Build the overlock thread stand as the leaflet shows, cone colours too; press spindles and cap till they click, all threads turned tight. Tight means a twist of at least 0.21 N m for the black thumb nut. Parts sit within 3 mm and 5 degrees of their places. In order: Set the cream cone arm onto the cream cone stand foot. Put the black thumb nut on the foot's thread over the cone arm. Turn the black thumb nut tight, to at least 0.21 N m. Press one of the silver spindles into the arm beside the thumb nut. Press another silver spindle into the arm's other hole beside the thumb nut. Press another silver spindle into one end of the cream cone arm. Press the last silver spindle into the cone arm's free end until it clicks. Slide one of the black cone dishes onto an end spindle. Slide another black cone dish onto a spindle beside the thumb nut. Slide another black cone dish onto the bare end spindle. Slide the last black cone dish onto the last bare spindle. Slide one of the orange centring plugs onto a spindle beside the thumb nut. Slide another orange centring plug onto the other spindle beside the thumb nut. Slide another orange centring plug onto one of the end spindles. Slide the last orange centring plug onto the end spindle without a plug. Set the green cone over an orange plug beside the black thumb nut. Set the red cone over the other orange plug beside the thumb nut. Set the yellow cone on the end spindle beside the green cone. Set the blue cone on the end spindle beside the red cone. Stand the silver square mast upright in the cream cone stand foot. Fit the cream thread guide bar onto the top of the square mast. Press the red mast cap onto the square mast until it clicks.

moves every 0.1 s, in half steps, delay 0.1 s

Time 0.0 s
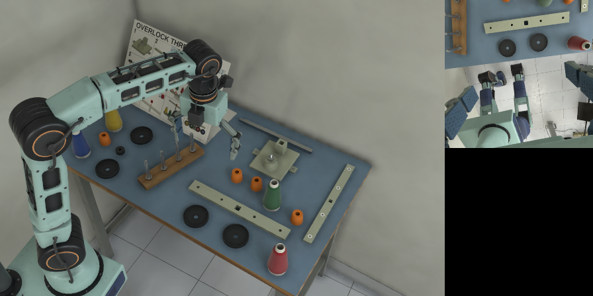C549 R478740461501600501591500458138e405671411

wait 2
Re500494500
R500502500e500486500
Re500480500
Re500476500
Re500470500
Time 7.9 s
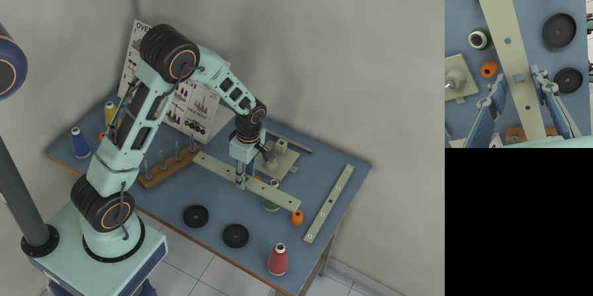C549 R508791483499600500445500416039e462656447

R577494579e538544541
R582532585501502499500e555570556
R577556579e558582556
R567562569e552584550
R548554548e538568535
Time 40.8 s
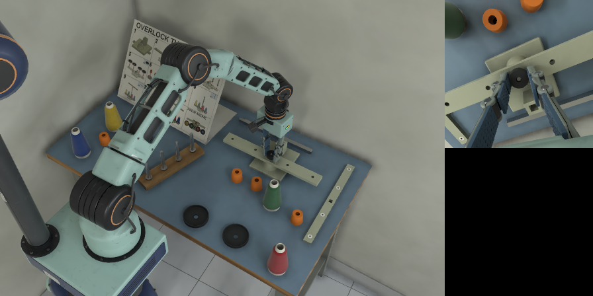C549 R527812519501600500431501573030e466690482

hold
hold
R500498497500500500510
hold
hold
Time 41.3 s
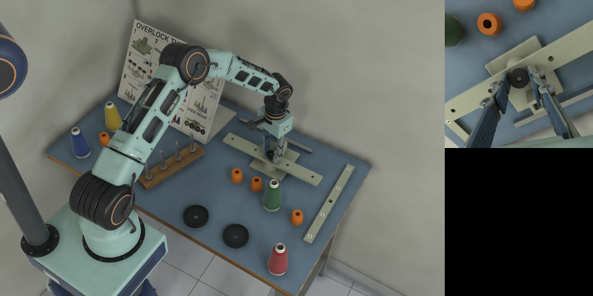C549 R527812518501600500433500574040e466690481

R499500501499498499500
R500500500499472499500
R500500500500428500500
R501500499499396501500
R500500500499386501500
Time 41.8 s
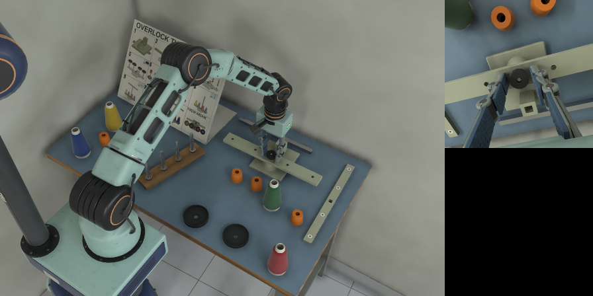C549 R527812518501600500407501537040e468689479

R499500501499382501500
R500500500499382501500
R501500501501384501500
R501500501501384501500
R500500500499384501500
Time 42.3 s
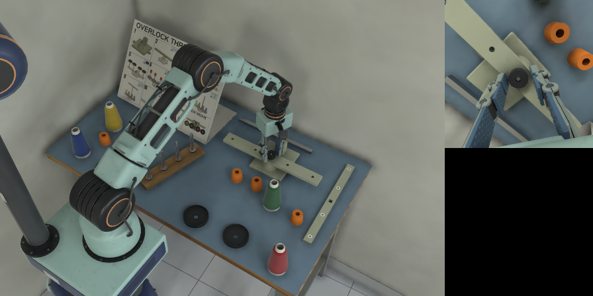C549 R527812518501600500424501435040e475687473

R499500499499382501500e531500469
R500500500499384501500
R500500500500384500500
R499500501500386503500
R500500500499384501500
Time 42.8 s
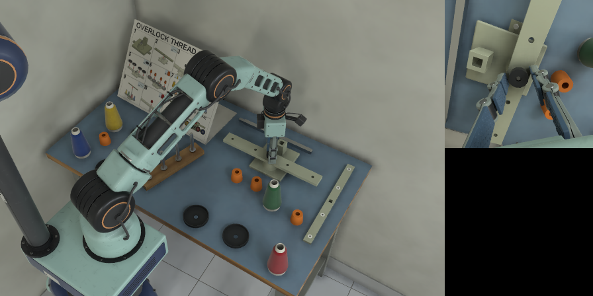C549 R527812518501600500524499403040e483688465

R501500499499382501500
R500500500499384501500
R500500500501386501500
R500500500501382501500e531512469
R500500500499382501500
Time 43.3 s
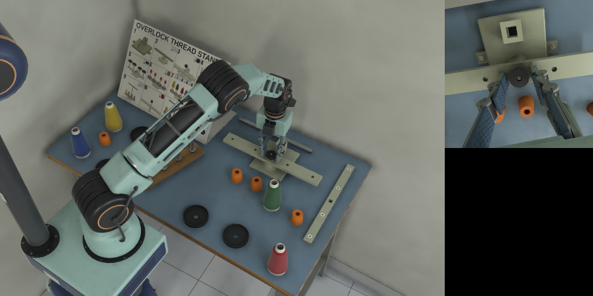C549 R527812518501600500597499477040e490690458

R500500500499386501500
R499502501500384500500
R500502500500382500500
R500500500499382501500
R500498500499384501500e523520475
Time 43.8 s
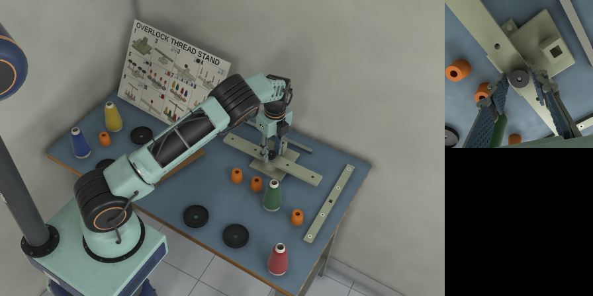C549 R527812518501600500566499575040e496694452

R500500500500410500500
R500500500500454500500
R499502501500488500480
R500500500
hold
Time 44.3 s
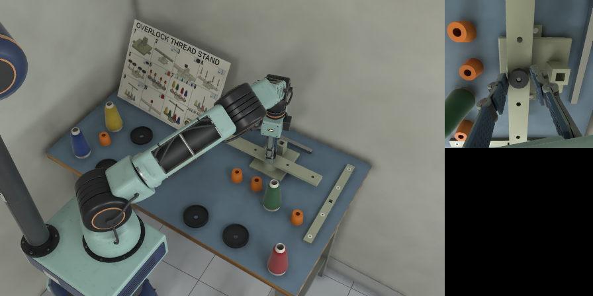C549 R527812518501600500530500596034e498696450

hold
hold
hold
R500500500500526500500
R500500500500572500500
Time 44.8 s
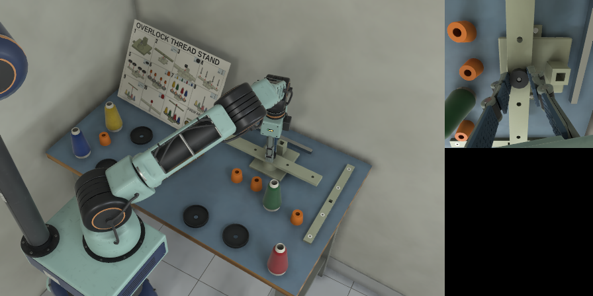C549 R527812518501600500536500593030e498696450

R501500499500604500500
R501500499501614499500
R500500497501614499500e481484518
R500500497501616499500
R500500497500616497500
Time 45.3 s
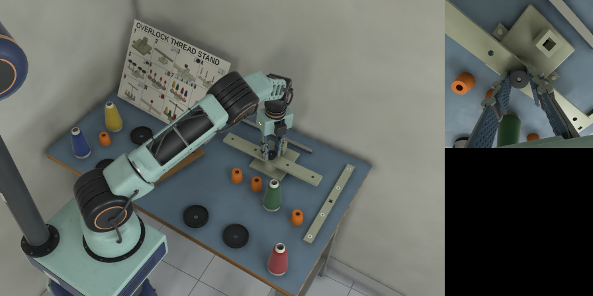C549 R527812519500600500599500517030e492692456

R497500497500612497500
R497500497500612497500
R497500497499614499500
R497500497499614499500
R497500497499614499500e475490523
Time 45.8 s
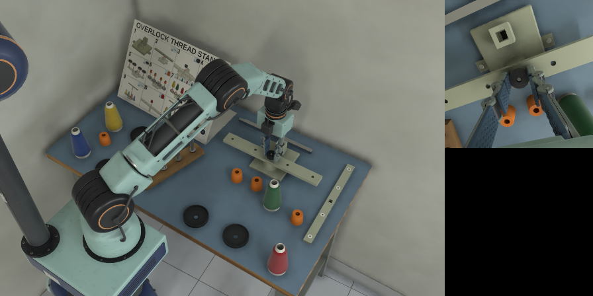C549 R528812519501600501563500422030e486689462

R497500497499614499500
R497500497499616499500
R496500498499616499500
R496500498499614499500
R496500498499594499500
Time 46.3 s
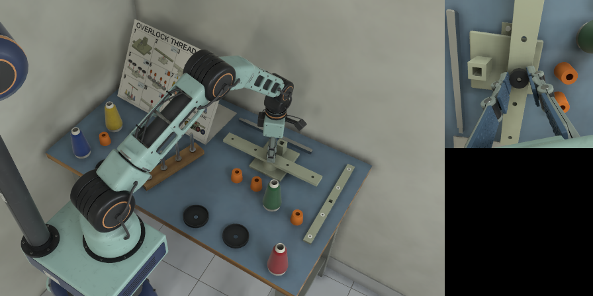C549 R528812518501600501461501408030e479687469

R497500500499556499500
R497500500499532499500
R497500500499524499500
R497500500500522500500
R497500500500522500500
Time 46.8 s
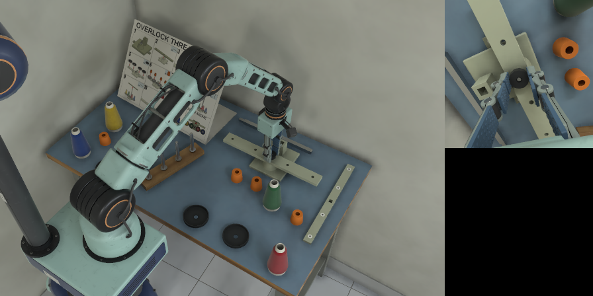C549 R528812518501600500431501428030e476687472

R497500500500522500500
R497500500500522500500
R497500500500524500500
R497500500500524500500
R497500500500522500500
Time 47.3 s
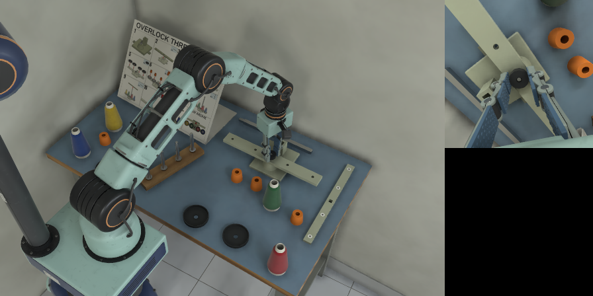C549 R527812518501600500417501444030e475688473

R497500500500524500500
R497500500500520500500
R497500500500516500500
R500500500500494500500
hold
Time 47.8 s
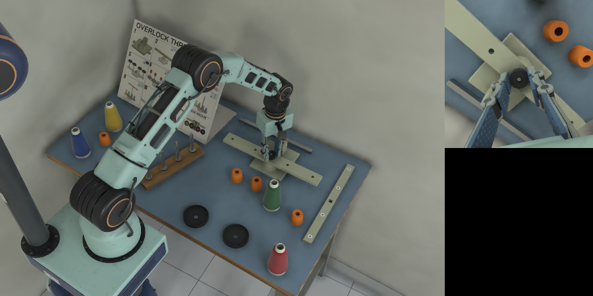C549 R527812518501600500411501454030e474688474

hold
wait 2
R500500500500502500500
R500500500500508500500
R500500500500512500500
R500500500500514500500
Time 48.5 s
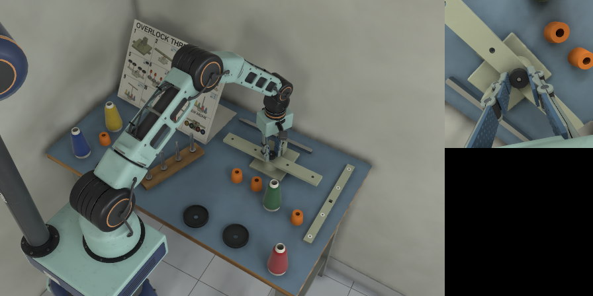C549 R527812518501600500411501455030e474688474

hold
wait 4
R501500499
hold
hold
R501500499500510500500
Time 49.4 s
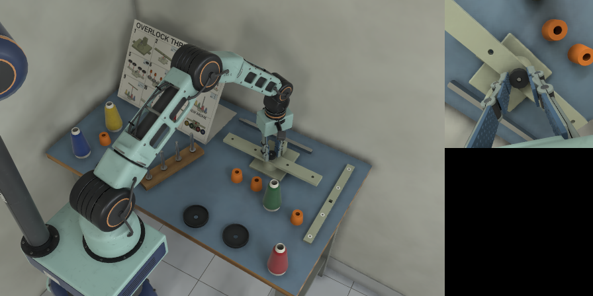C549 R527812518501600500409501458030e473688475

R501500499500518500500
hold
hold
hold
R501500499500504500513
hold
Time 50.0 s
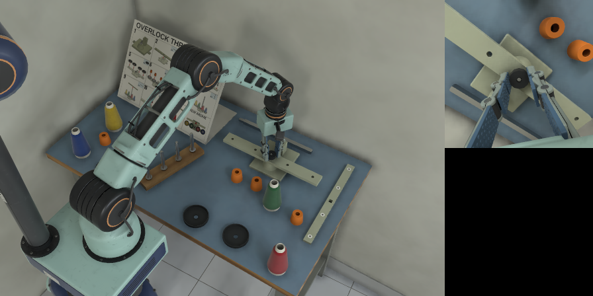C549 R527812518501600500407501464030e473688475

hold
R499498501
R499490501
R499472501
R490460504500494500500
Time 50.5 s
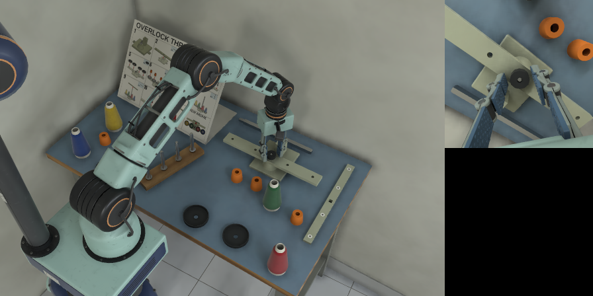C549 R528811518501600500406501466043e472687474

R473458506500482500500
R446466512500464500500
R419474518500444500500
R399480523500432500487
R392482525499428501500
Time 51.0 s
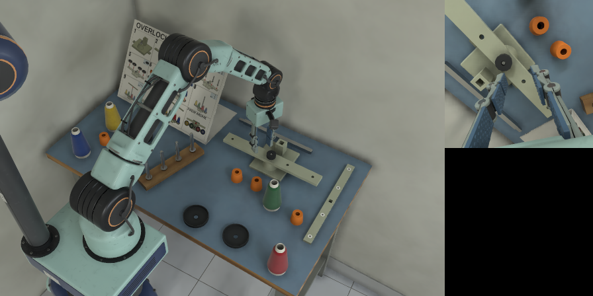C549 R514802521501600500422501438043e464675472

R389482524499426501500
R390482526500424503500
R390482526500424503500
R393482523499428501500
R395484522499430501500e475482493
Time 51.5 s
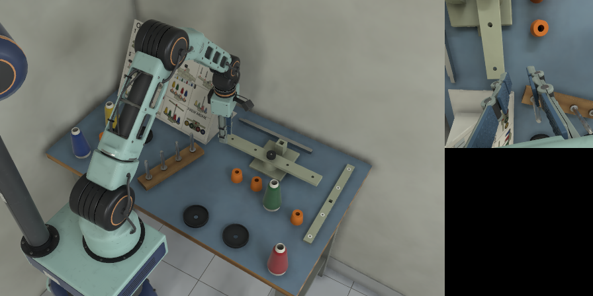C549 R484797528501600501480501402030e453667470

R403484522499434501500
R424488519499448501500
R446490512500464503500
R469494507500478503500
hold
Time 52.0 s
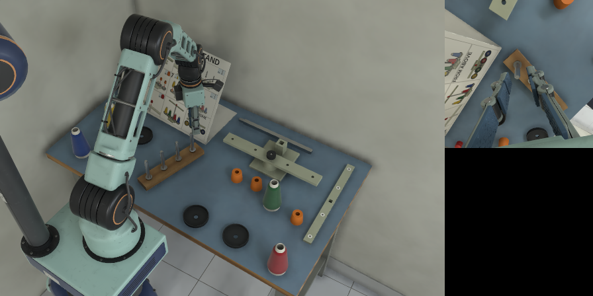C549 R463793533500600500529500404030e448664469

hold
R500502500
hold
R500506500500494500500
R499516501500484500500
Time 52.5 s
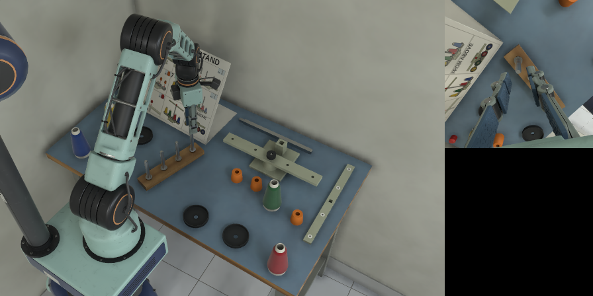C549 R463794533500600500532500405030e449664470

R499528501500478500500
R500538503500478500500
R499548501500486500500
R499558501500494500500
R497564500
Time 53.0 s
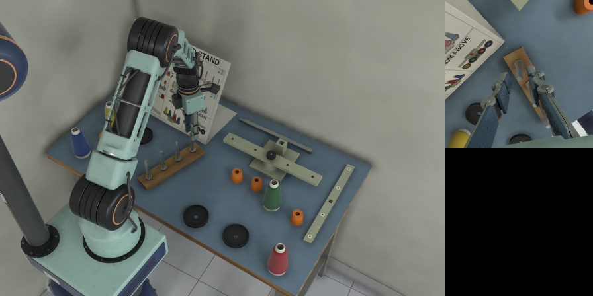C549 R462805533500600499546500411030e451671475

R500566500
R501554499
R500538500
R499520501501500499470
hold
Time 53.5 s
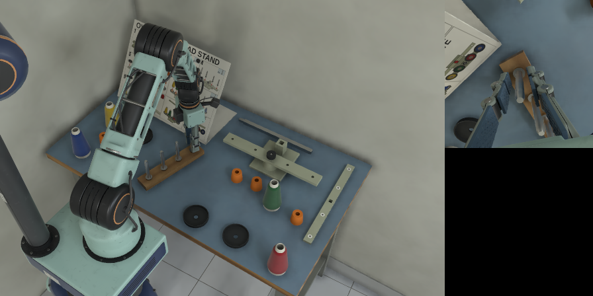C549 R462817533500600500546500411030e452678481

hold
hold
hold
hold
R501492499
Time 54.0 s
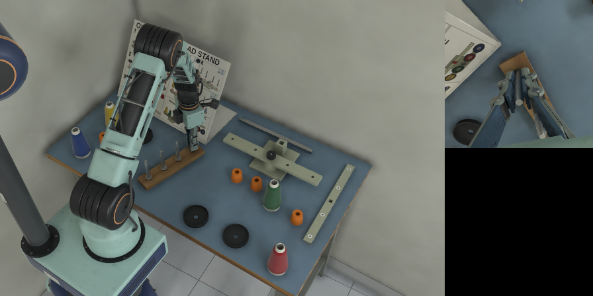C549 R462818533500600500546500411010e452678481

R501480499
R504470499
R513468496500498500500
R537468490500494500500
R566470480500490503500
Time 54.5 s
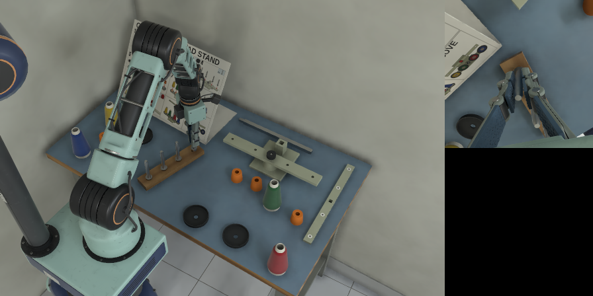C549 R466810532501600500548500412012e453674477

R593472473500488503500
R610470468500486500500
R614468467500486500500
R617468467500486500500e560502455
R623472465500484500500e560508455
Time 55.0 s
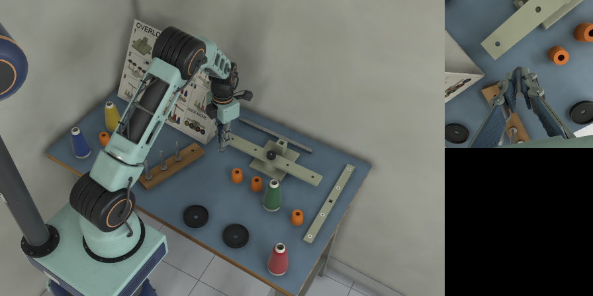C549 R495802524500600500558500419010e469672465

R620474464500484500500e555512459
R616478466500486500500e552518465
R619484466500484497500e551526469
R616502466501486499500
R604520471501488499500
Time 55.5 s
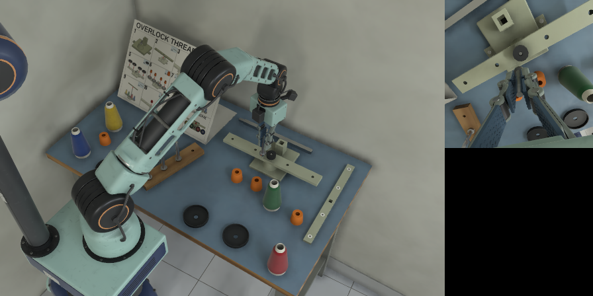C549 R527798514499600500569501428010e484679456

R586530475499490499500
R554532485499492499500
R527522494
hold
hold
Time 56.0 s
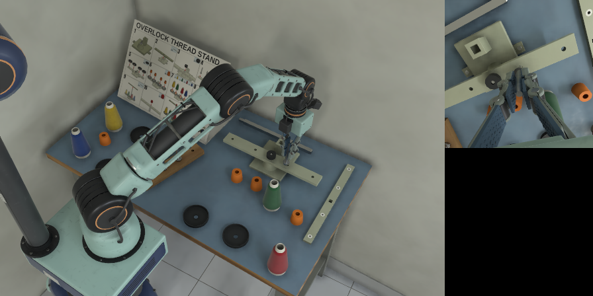C549 R540803511500600500574500432010e491688455

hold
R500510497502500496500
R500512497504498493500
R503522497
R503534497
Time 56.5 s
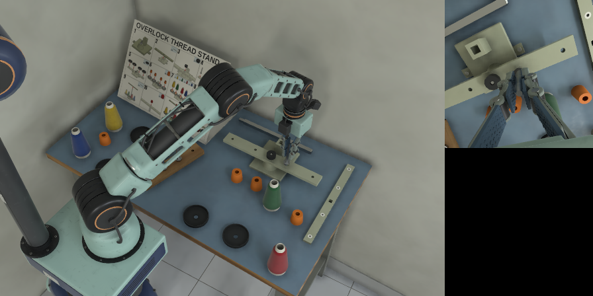C549 R540803511502600503574500433011e490686454

R501546499
R499554496
R493548493
hold
hold
